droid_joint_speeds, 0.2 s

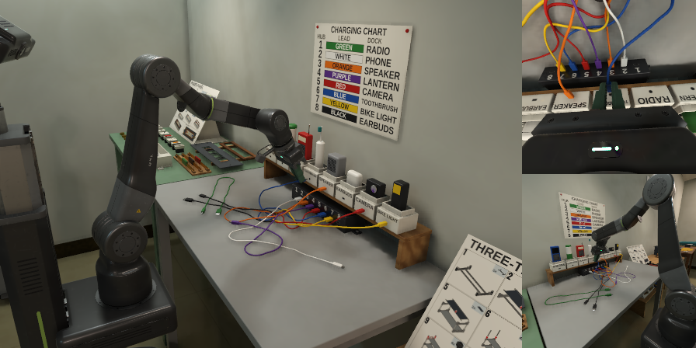R joints -9 25 83 -6 44 12, 637 7 123, 48 0 -88, 0 100 0, 9. Torso joints 279. Base. Camera -68 -1038 610, 44 82 -36, 88 -47 1

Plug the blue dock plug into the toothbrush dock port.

[0.02, 0.07, -0.13, 0.04, 0.10, -0.05, 1.00, 0.000, 0.000, 0.000, 0.00]
